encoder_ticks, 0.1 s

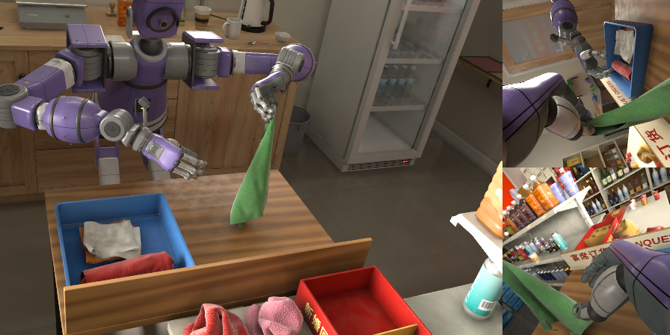R joints 113 48 -80 110 78 -25 81, 556 22 221, -11 89 -44, 99 13 0, 35, tips 15 22 124, 21 71 125, 4 72 126, -13 72 122. L joints 130 79 -74 118 110 -40 -81, 544 214 331, 90 -10 -42, 11 99 0, 0, tips 14 -41 125, 20 -51 126, 4 -47 125, -12 -47 121. Torso joints 340. Base. Camera 1634 -404 927, -75 41 -52, 39 91 16
3339,2598,1133,3294,2938,1759,2967,35,15,22,124,21,71,125,4,72,126,-13,72,122,3523,2948,1209,3391,3296,1597,1122,0,14,-41,125,20,-51,126,4,-47,125,-12,-47,121,340,0,0,2048

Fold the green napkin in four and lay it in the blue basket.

3339,2598,1133,3294,2938,1759,2967,35,15,21,124,21,71,125,4,73,126,-12,72,121,3521,2975,1216,3426,3298,1596,1140,0,17,-61,117,20,-39,121,5,-42,122,-12,-48,121,340,0,0,2048
